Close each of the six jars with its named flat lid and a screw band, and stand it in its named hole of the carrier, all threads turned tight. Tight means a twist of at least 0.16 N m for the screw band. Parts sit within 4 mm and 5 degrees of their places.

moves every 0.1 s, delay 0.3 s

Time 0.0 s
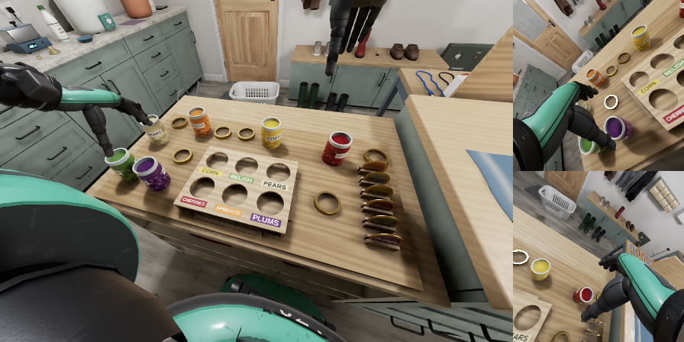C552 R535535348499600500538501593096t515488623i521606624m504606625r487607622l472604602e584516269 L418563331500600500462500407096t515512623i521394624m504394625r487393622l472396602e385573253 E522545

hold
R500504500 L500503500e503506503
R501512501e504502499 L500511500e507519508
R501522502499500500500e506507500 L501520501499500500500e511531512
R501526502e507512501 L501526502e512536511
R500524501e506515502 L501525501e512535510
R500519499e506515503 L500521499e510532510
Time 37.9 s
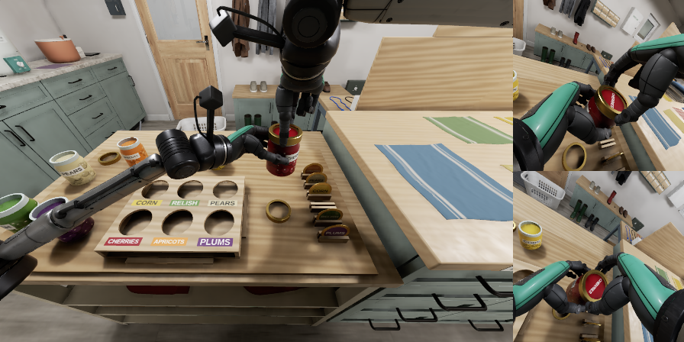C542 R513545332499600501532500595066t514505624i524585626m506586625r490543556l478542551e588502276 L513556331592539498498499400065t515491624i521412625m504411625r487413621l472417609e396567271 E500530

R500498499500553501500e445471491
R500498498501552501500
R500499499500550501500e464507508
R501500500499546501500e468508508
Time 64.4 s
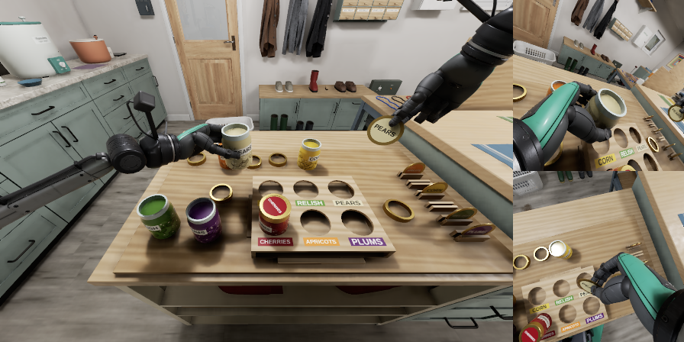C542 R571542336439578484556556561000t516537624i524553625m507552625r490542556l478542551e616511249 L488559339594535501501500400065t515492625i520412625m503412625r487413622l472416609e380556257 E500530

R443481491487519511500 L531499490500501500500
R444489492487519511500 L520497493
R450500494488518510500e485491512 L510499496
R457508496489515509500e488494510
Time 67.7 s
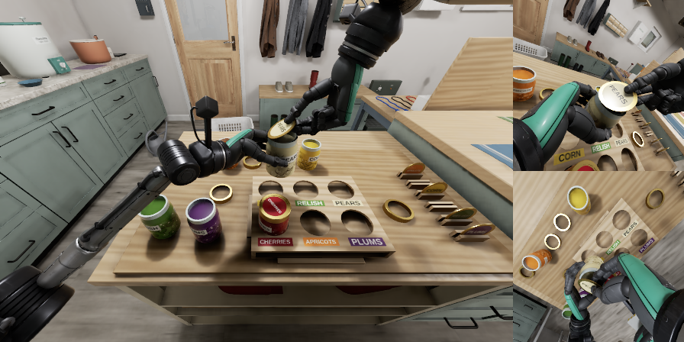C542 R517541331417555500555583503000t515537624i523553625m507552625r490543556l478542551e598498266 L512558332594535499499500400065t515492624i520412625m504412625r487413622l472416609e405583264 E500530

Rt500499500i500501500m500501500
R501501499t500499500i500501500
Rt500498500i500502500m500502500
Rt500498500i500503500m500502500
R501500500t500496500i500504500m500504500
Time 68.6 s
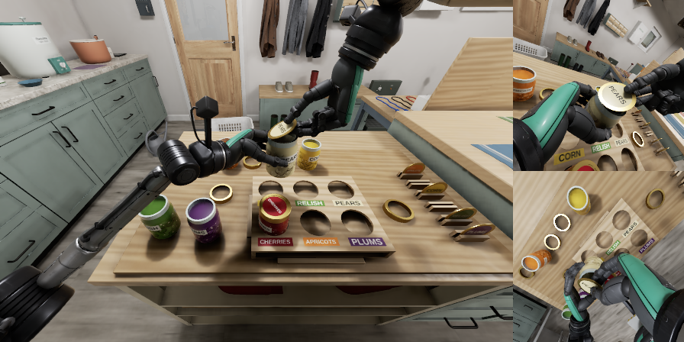C542 R517542332417555500555583503007t515534624i523557625m507555625r490543556l478542551e598499266 L512558332594535499499500400065t515492624i520412625m504412625r487413622l472416609e405583264 E500530

R509502499l500500502
R509502499r500500504l501500502
R511501500
R513499499r500500502l500500502e505500494
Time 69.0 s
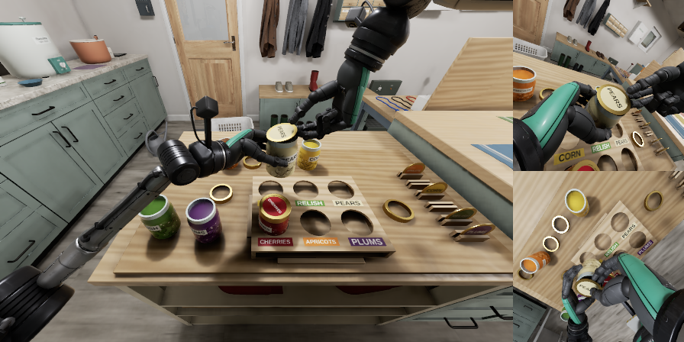C542 R520542331417555500555583503013t515533624i523560625m507561625r490540561l478539555e600500265 L512558332594535499499500400065t515492624i520412625m504412625r487413622l472416609e405583264 E500530

R509497499l500500502
Rr500500501
hold
Rl500500501
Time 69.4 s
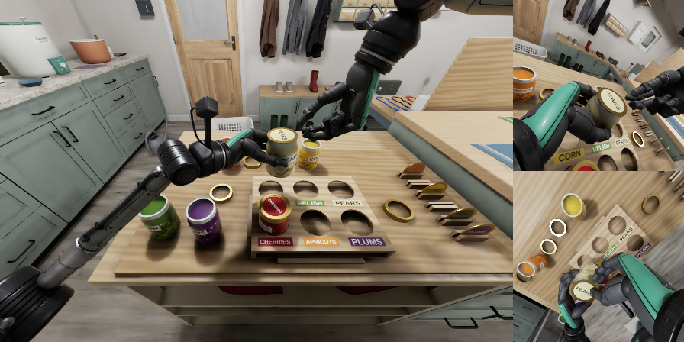C542 R525543331417555500555583503013t515533624i523561625m507561625r490540565l479539557e602501263 L512558332594535499499500400065t515492624i520412625m504412625r487413622l472416609e405583264 E500530

R501500500t500498500i500503500m500502500 L499499500
R505497500502497499500t500492500i500508500m500508500 L494499501500499500500
R509493500504493498500t500487500i500514500m500513500 L487499502500497500500
R509490501507487496500t500483500i500517500m500517500 L478498504500494500500
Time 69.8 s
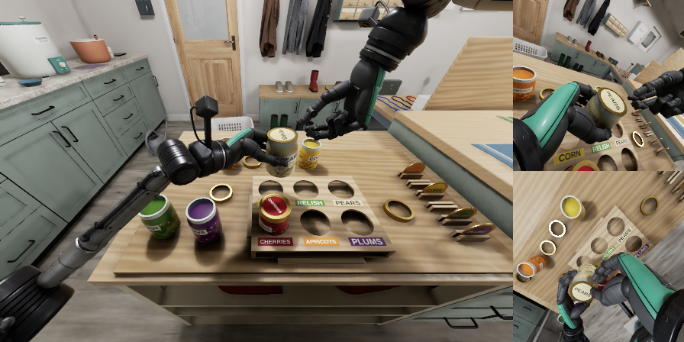C542 R525542331417555500555583503013t515533624i523561625m507561625r490540566l479539559e602500262 L512558332594535499499500400065t515492624i520412625m504412625r487413622l472416609e405583264 E500530

R506491501510482495500t500482500i500518500m500518500 L469498506500493501500
R492499503513477493500t500481500i500518500m500518500 L459498508500491501500
R476509505515473492500t500481500i500518500m500518500 L451498510500489501500
R462517506516470491500t500485500i500513500m500513500e479494518 L448499511500488501500
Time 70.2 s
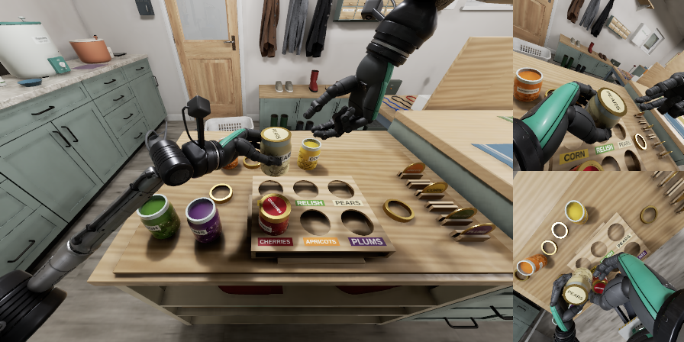C542 R528540332419558495557581513038t515521624i524574625m507573626r490540566l478539560e603501261 L507558333594535503504500400065t515492624i520412625m504412625r487413622l472416609e402583262 E500530

R456520505516470491500e475493519 L447499512501488501500
R454521505516471491500 L447498511501487501500
R453522504517471491500i500501500 L448498511500487500500e478486477
R453521505517470492500 L449497511500488500500
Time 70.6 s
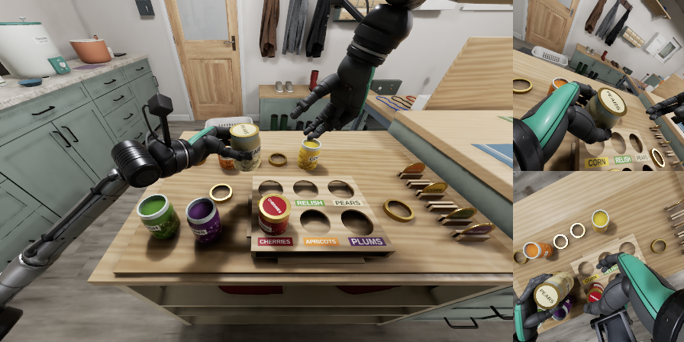C542 R521543333431569478553569549082t515498625i524596625m507595626r490540566l478539560e598500266 L488558338592536517518500402065t515492624i520412625m504412625r487413622l472416609e393579254 E500530

R453521504517470492500 L448498512500488501500
R453522504517471492500e466501518 L448498511500488501500
R453522503517471492500e465501516 L450498511501488501500
R454522503517471492500e465504515 L455498509501489501500
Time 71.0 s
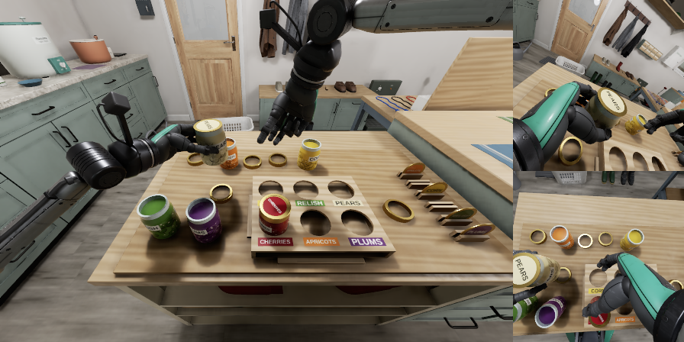C542 R503553335452582470531548582088t515495625i524598625m507598626r490540566l478539560e586499275 L467557344587537533536500407065t515492624i520412625m504412625r487413622l472416609e383574244 E500530

R455522503517471492500e466507514 L462498508500490501500
R460526502517471492500e468508512 L472499506500493501500
R467529502517471492500 L481499504500495501500
R478532500515474493500 L491499501
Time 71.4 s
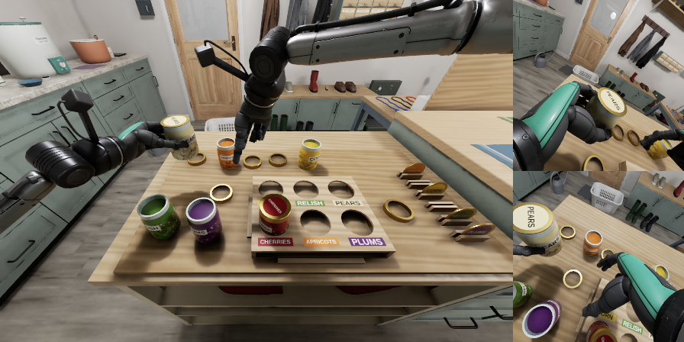C542 R485563337475593475496525597088t515495625i524598625m507598626r490540566l478539560e572500283 L446557349580538547550502414065t515492624i520412625m504412625r487413622l472416609e378569236 E500530

R488530499513478494500 L497498500500499500500
R495524499510483496500
R498517499506489497500
R500509499503494499500
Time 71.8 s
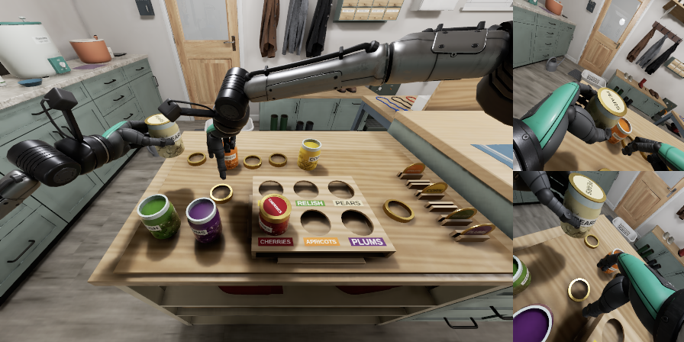C542 R471575338494599490459507591088t515495625i524598625m507598626r490540566l478539560e561504287 L437557352575539553557502418065t515492624i520412625m504412625r487413622l472416609e377568234 E500530

hold
hold
R500499500
R500500500
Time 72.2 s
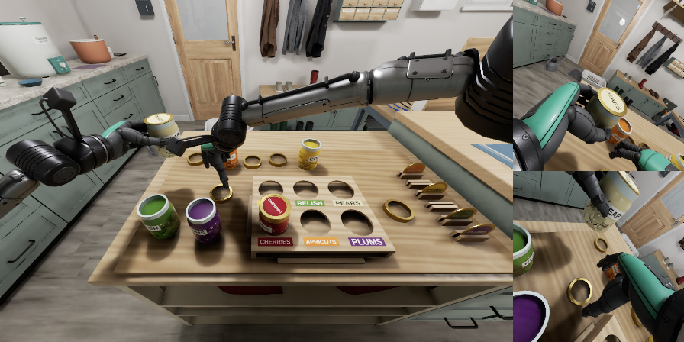C542 R470583338500600499443501582088t515495625i524598625m507598626r490540566l478539560e560507289 L437557352575538553557502418065t515492624i520412625m504412625r487413622l472416609e377568234 E500530

R500506499
R501514499e501512505
R501524499501501499500e500518506
R501531499e501523507
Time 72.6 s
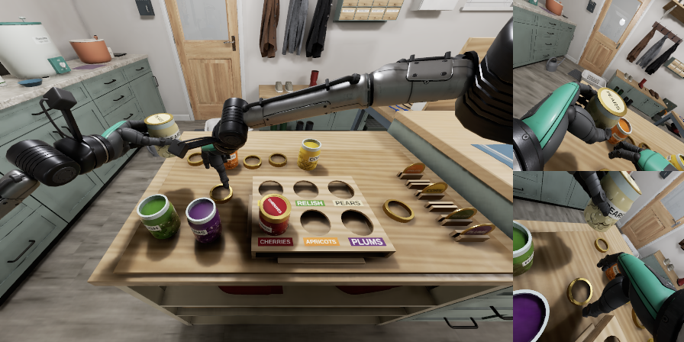C542 R470583339499600500443500582088t515495625i524598625m507598626r490540566l478539560e560508289 L437557352575538553557502418065t515492624i520412625m504412625r487413622l472416609e377568234 E500530

R500531498e501526507
R501526499
R501519500
R500515499
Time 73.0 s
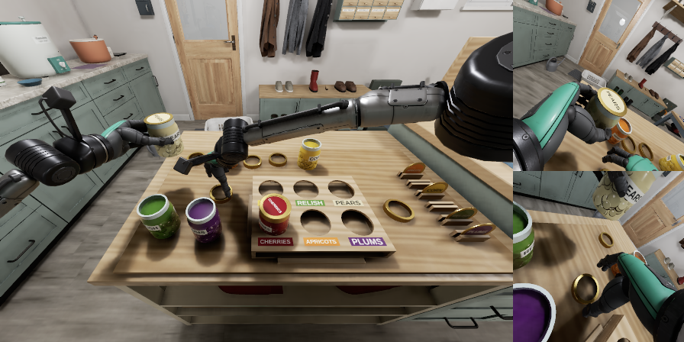C542 R470594338500600500443500582088t515495625i524598625m507598626r490540566l478539560e560514291 L437557351575538553557502418065t515492624i520412625m504412625r487413622l472416609e377568234 E500530

R500509499
R500503499
hold
hold
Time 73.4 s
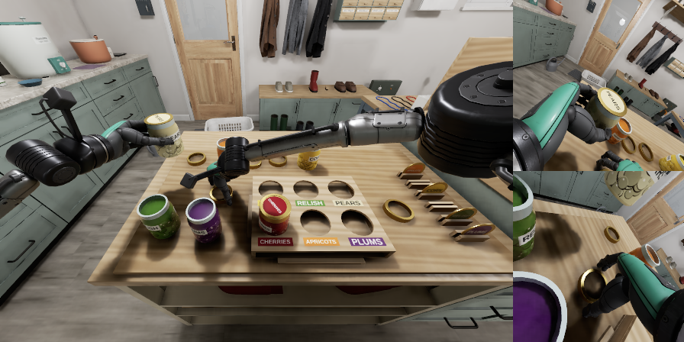C542 R470602338500600500443500582088t515495625i524598625m507598626r490540566l478539560e560521293 L437557352575538553557502418065t515492624i520412625m504412625r487413622l472416609e377568234 E500530

Rt500504500i500494500m499496500
hold
Rt500504500i500495500m500496500
Rt500504500i500495500m500495500
Rt500504500i500494500
Rm500495500 Lt501468495i501518499
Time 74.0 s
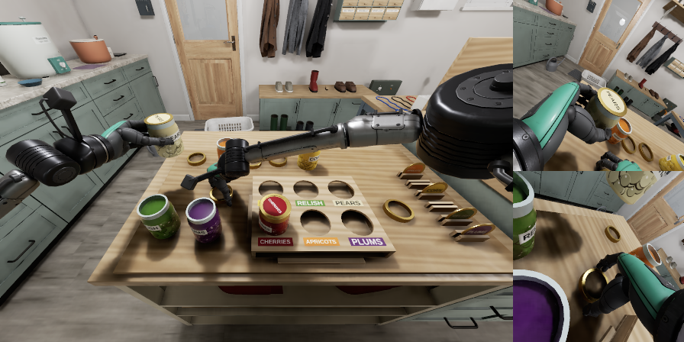C542 R470602338500600500443500582082t515498625i524594625m506595626r490540566l478539560e560522293 L437557352575538553557502418065t515492624i520412625m504412625r487413622l472416609e377568234 E500530

Rt500503500i500495500m500495500
Rt500503500i500494500m500495500
Rt499500500i500499500m500495500
Rt500498500m500495500
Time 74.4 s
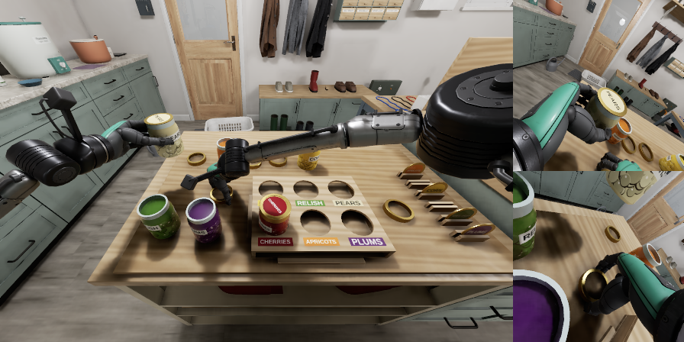C542 R470602338500600500443500582072t515502625i524588625m506590626r490540566l478539560e560522293 L437557352575538553557502418065t515492624i520412625m504412625r487413622l472416609e377568234 E500530

Rt500499500i500499500m500500499
Rt500507500i500496500m500498499r500500499l501500499
Rt501514500i500494500m500497499r500500497l501500497
Rt501517500i499493500m500494499
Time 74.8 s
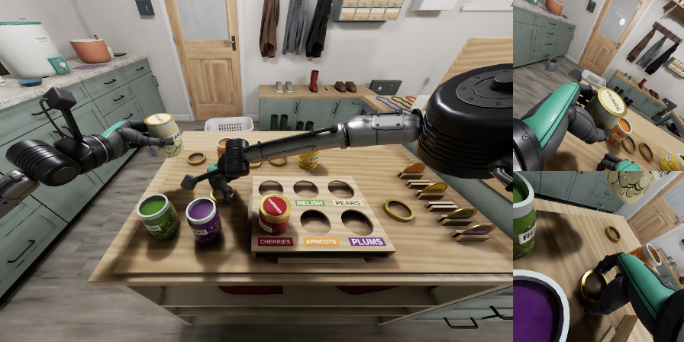C542 R470602338500600500443500582069t515501625i524586625m506585626r490540566l478539560e560522293 L437557352575538553557502418065t514492624i521412625m504412625r487413622l472416609e377568234 E500530

R500496500t501515500i499492500m500493499r500500497
R500490500t500515500i499490500m500492499r500500497l501500498 Lt503468495
R501479499500498500500l501500498
R502468498500495500500r500500497l500500498e508482495
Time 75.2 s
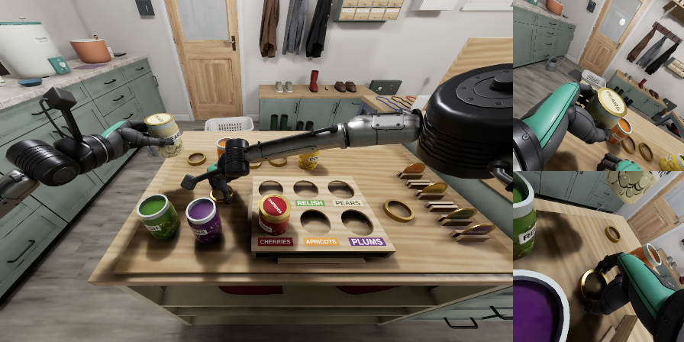C542 R470602338500600500443500582066t515504625i524585625m506585625r490540564l479539557e560522293 L437557352575538553557502418065t514492624i521412625m504412625r487413622l472416609e377568234 E500530

R503458499500488500500r500500497l500500498
R506449499500479499500
R508444498499471498500r500501497l500501498 Lt504467495
R509441498499467497500
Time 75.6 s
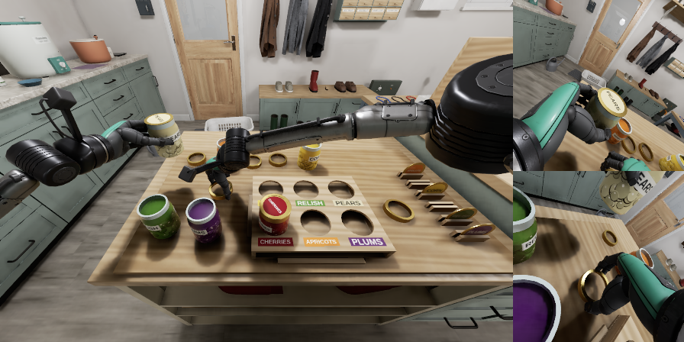C542 R471595338500600500441500581065t515504625i524584626m506584625r491540561l479539555e562518292 L437557352575538553557502418065t514492624i521412625m504412625r487413622l472416609e377568234 E500530

R510442498500465498500 L503498499
R512444497500464498500t501515500r499501499l500501499 L508498498500502500500
R517446496499465498500e498501501 L517498495500504500500
R523449495499465497500e493496501 L527499493500507500500
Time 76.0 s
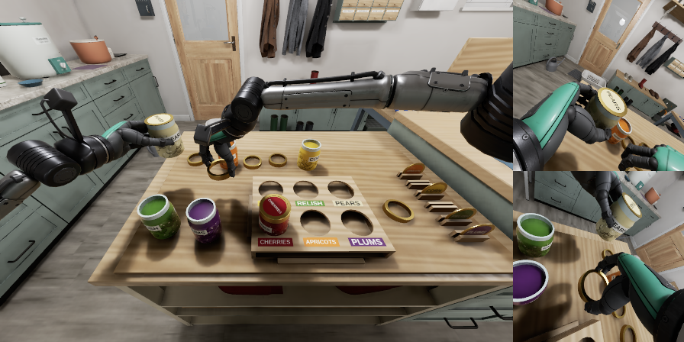C542 R473573338503600501416502554065t515504625i524584626m506584625r491541557l479540553e569514289 L437557352575538553557502418065t515492624i521412625m504412625r487413622l472416609e377568234 E500530

R530454494499465497500r500501499l500501499e494496500 L536499491500509500500
R536458493499464497500e494495499 L544497489501511500500
R542468491499464497500e495494500 L550499487500512500500
R545479491499465497500 L552498487500512500500
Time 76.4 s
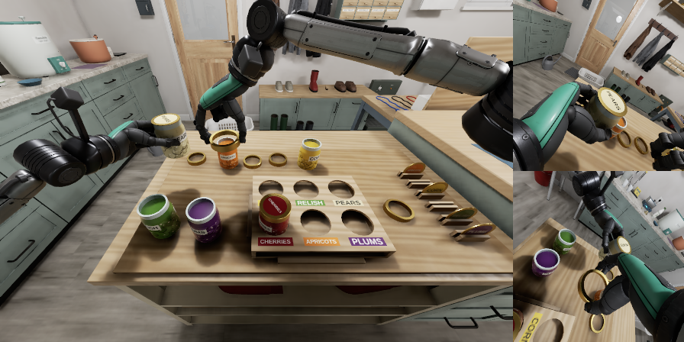C542 R480550336504600503400504506066t515504625i524584626m506584625r490541557l478541552e570515289 L444557350578539549553502415065t515492624i521412625m504412625r487413622l472416609e378568236 E500530

R546491492499467497500 L552498488500512500500
R543503493499471497500 L553499487500512500500
R536508494499477497500 L553499487500513500500
R526508495499484498500 L552498487500513500500
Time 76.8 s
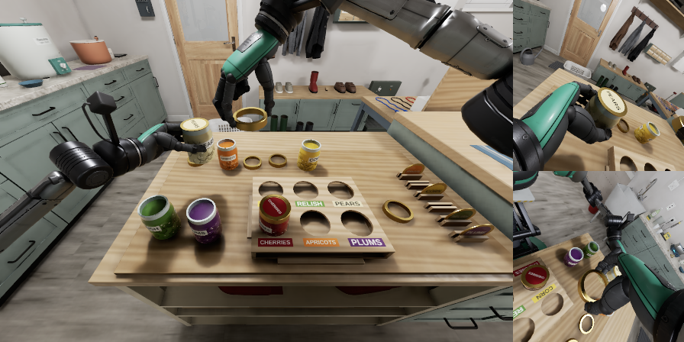C542 R496537334505600505410507457066t515504625i524584626m506584625r490542556l478542551e569513289 L463558345585539536538502408065t515492624i521412625m504412625r487413622l472416609e382573243 E500530

R516506496499490498500 L552498488501513500500e522510526
Re502499499 L551498488501512500500e523509526
L548499488500511500500e524507524
L542498489500510499500e523505520
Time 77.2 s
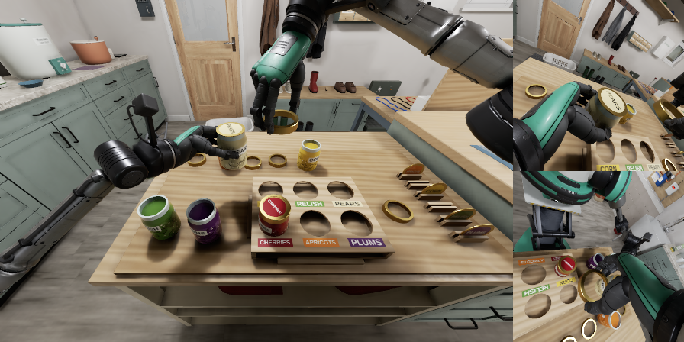C542 R511538331505600507430508429066t515504625i524584626m506584625r490542556l478542551e572516289 L485558339590539520521502402065t515492624i521412625m504412625r487413622l472416609e391578253 E500530

L533498491500508500500e519503515
L523499494500506500500e514502511
L514498496e508500507
Le503500503
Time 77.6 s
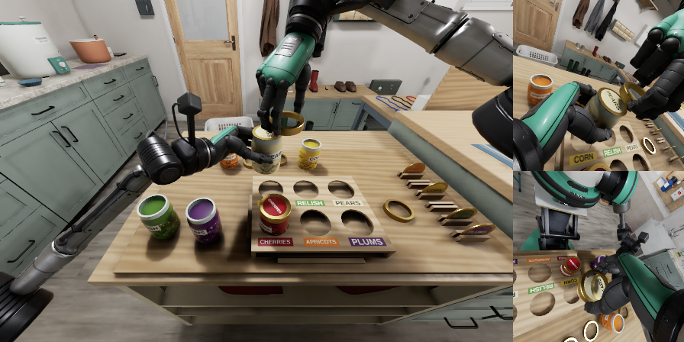C542 R512538331506600506433508427066t515504625i524584626m506584625r490542556l478542551e573515289 L505557333592538505505502400065t515492624i521412625m504412625r487413622l472416609e401581262 E500530

hold
R500499499
hold
hold
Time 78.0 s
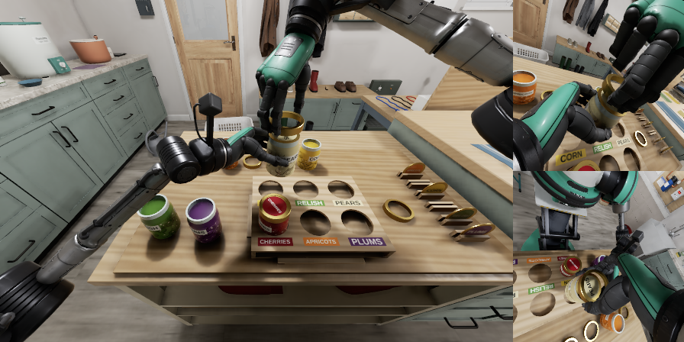C542 R512539331506600506432508427066t515504625i524584626m506584625r490542556l478542551e573515289 L512557331592538500499502400065t515492624i521412625m504412625r487413622l472416609e405581266 E500530

R498502497502500497500 L500499500
R495505496503500493500
R494508495503500492500
R496510496503501494500
R501508500502501497500
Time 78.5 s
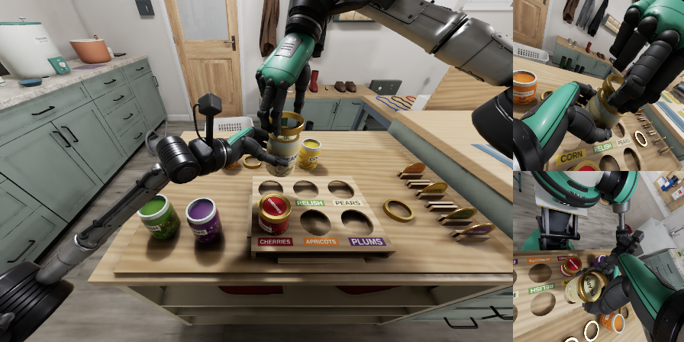C542 R512539330507599507433510427066t515504625i524584626m506584625r490542556l478542551e573515289 L512557331592538500500502400065t515492624i521412625m504412625r487413622l472416609e405581265 E500530

R504504504500500499500
R504502505497500502500
R503502503495500505500
R503502502493500507500
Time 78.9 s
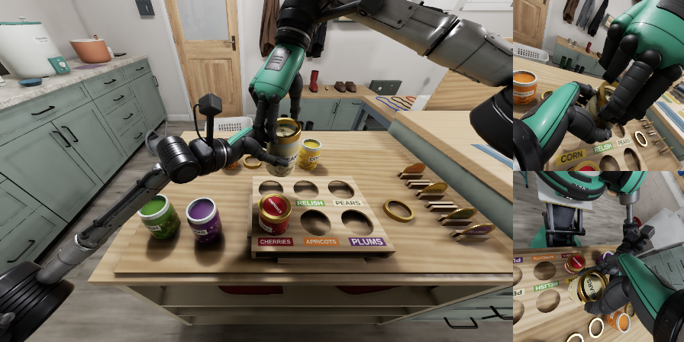C542 R511543330516598511433519428066t515504625i524584626m506584625r490542556l478542551e572515289 L512557331592538500499502400065t515492624i521412625m504412625r487413622l472416609e405582266 E500530

R503502502492500507500t502516500i499491499m500494500r500501500
R501503501494500505500
R499504499496501503500
R499503498498507502500
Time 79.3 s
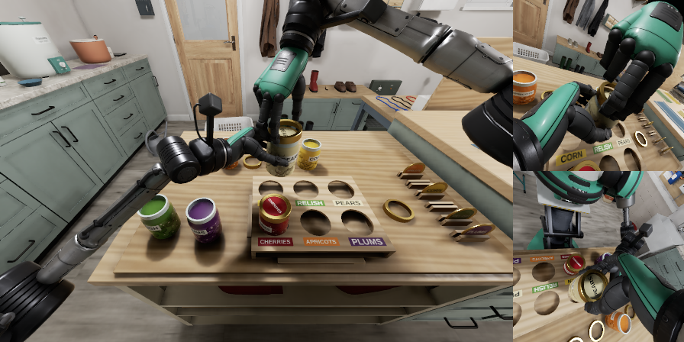C542 R512544331510599504433510427066t515504625i524584626m506584625r490542556l478542551e572517290 L512557331592538500500502400065t516492624i521412625m504412625r487413622l472416609e405581266 E500530

R500501499500517501500e519500494
R501500500501531500500
R501499500501541500500
R501499501501548501500e544497478
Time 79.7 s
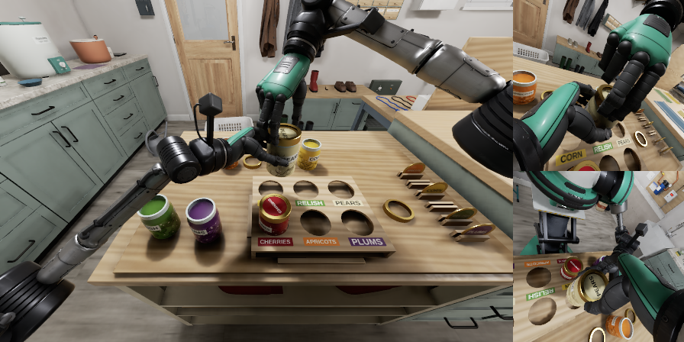C542 R512545331504600497430501429066t515504625i524584625m506584625r490543556l478542551e573520290 L512557331592538500499502400065t515492624i521412625m504412625r487413622l472416609e405581265 E500530

R502499501501551501500
R502499501501553501500
R501499500502553501500
R501498500502553501500e523482475 Lt503468495i499518499
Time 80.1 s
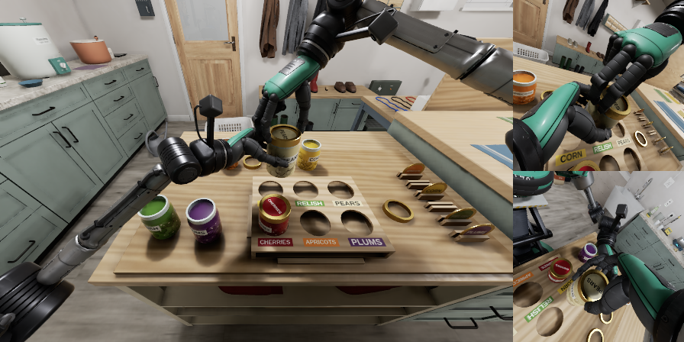C542 R512546331503600496403502474065t515504625i524584625m506584625r490543556l478542551e587520284 L512558331592538500499502400065t515492624i521412625m504412625r487413622l472416609e405582265 E500530

R501498500502552502500
R501499499501552502500
R501499499501552501500e495474492
R500499499501552501500
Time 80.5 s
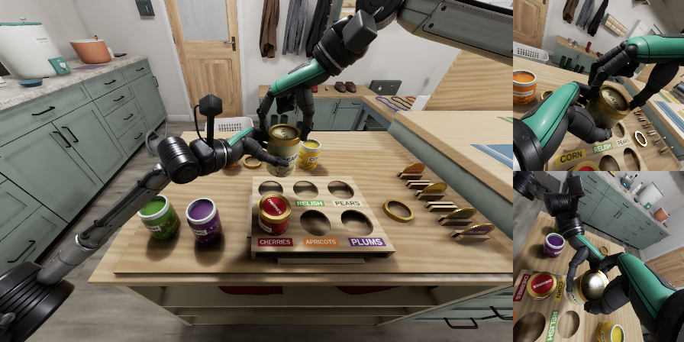C542 R512546332500600497412501547066t516504625i524585625m506584626r490543556l478542551e599515274 L512557331592538500499502400065t516492625i521412625m504412625r487413622l472416609e405582266 E500530

R500498498501552501500t500515499m500493499
R500499498501553501500e468473509
R500498499501553501500
R500498499500553501500e455476512
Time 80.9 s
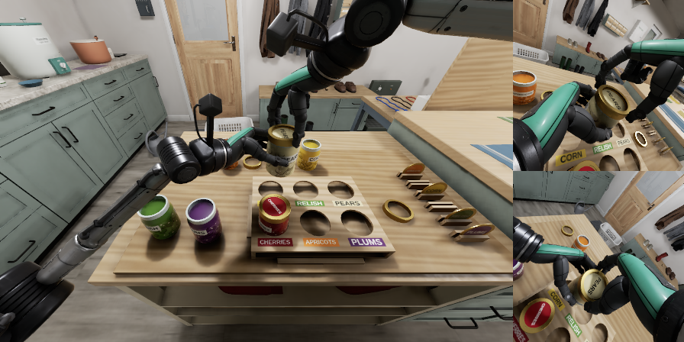C542 R513546332497600500467499594066t516504625i524585625m506584626r490543556l478542551e599505270 L512557332592538500499503400065t516492625i521412625m504412625r487413622l472416609e405582266 E500530

R500498498500553500500
R499499497500553500500e450484511
R499499497500552500500e447481505
R499499497501552500500e447481500
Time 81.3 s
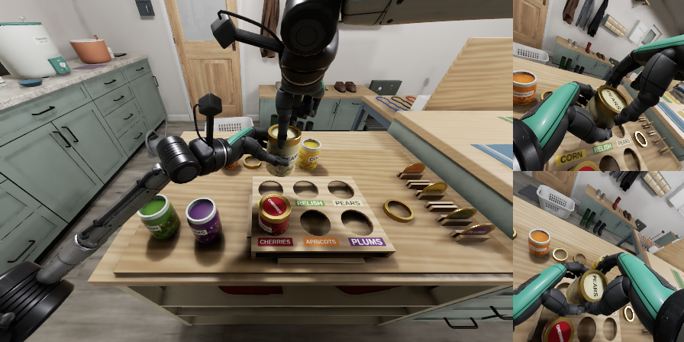C542 R514546332497600503540499592066t515504624i524584625m506584626r490543556l478542551e585495274 L512557331592538500499503400065t516492625i521412625m504412625r487414622l472416609e405581266 E500530

R499498497501552500500 Lt501467495r501505499
R499499497501550501500e459502506
R499500498500546501500e465504504
R499498499501537501500e472502501
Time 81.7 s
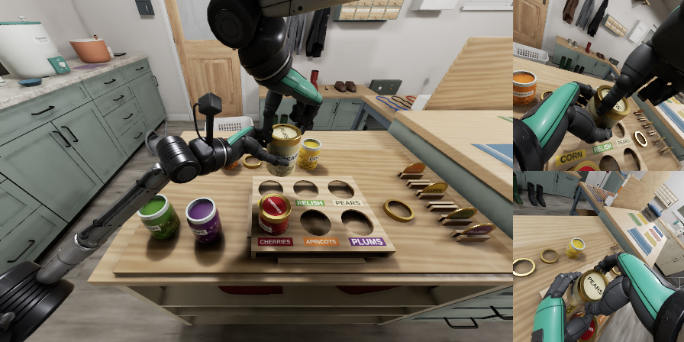C542 R514546331500600505592498540066t515504624i524584625m506584626r490543556l478542551e564488277 L512557331592538500499503400065t516492625i521412625m504412625r487414622l472416609e405581265 E500530

R499497499501525500500e480500499
R500498499500513500500
hold
hold
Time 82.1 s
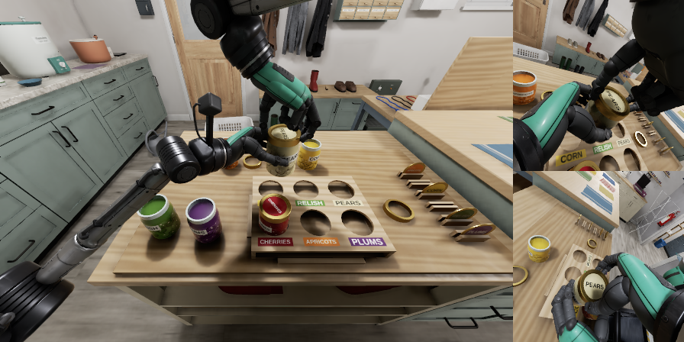C542 R513546331503600505597498476066t515504624i524584625m506584626r490543556l478542551e549489278 L512557331592538500499503400065t516493625i521412625m504412625r488414621l472416609e405581265 E500530

hold
Rt501512501i499493500m500495500
R500498499500501500500t500504500i500498500m500498500
Rt500499500i500501500m500501500
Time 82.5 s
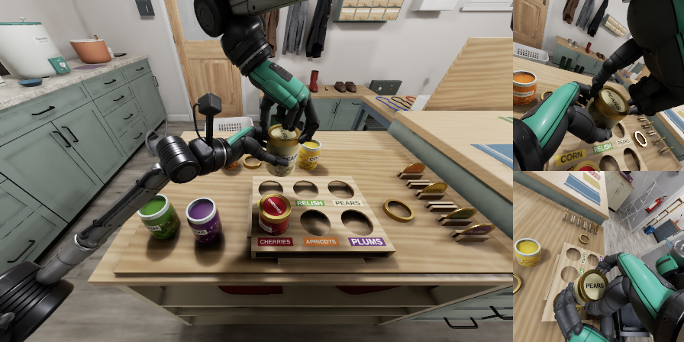C542 R513546331504600505594498465066t515504624i524584625m506584626r490543556l478542551e547490279 L512557331592538500499503400065t516492625i521412625m504412625r488414621l472416609e405581266 E500530

R500499499500500500500t500499500i500501500m500501500
R500499500500491500500t500498500i500502500m500502500e502494495
R500499500499479500500t500498500i500502500m500503500
R500499500498464500500t500495500i500508500m500507500r500499501l500499501
